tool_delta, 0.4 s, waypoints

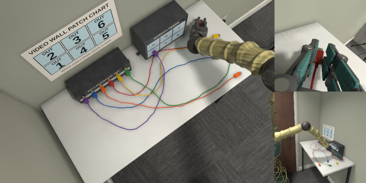R 257 1135 767, 24 48 84, 96 1 -28, 19. Base. Camera 1185, -7 94 32, 100 8 0

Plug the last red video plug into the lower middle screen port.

R485477372542499476481
